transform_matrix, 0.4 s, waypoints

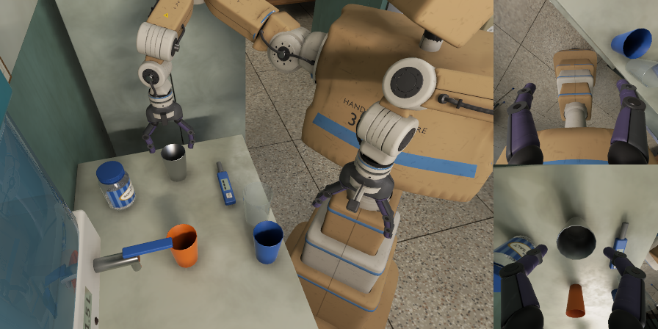R 231 -536 124, 6 5 -100, -64 77 0, 90, tips 0 -54 146, 0 53 147. L 284 -14 221, 0 0 -100, 0 -100 0, 126, tips 0 75 146, 0 -74 147. Camera 732 -6 796, -59 -34 -73, -50 87 0
right matrix: -0.763 -0.643 0.059 0.231 -0.641 0.766 0.051 -0.536 -0.078 0.001 -0.997 0.124; gripper: 0.090; thumb: 0.000 -0.054 0.146; index: 0.000 0.053 0.147
left matrix: 1.000 0.000 -0.003 0.284 0.000 -1.000 0.001 -0.014 -0.003 -0.001 -1.000 0.221; gripper: 0.126; thumb: 0.000 0.075 0.146; index: 0.000 -0.074 0.147

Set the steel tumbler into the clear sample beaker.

right matrix: -0.699 -0.645 0.309 0.228 -0.593 0.764 0.254 -0.538 -0.400 -0.005 -0.917 0.112; gripper: 0.064; thumb: 0.000 -0.039 0.147; index: 0.000 0.041 0.147
left matrix: 1.000 0.000 -0.001 0.284 0.000 -1.000 0.000 -0.014 -0.001 0.000 -1.000 0.221
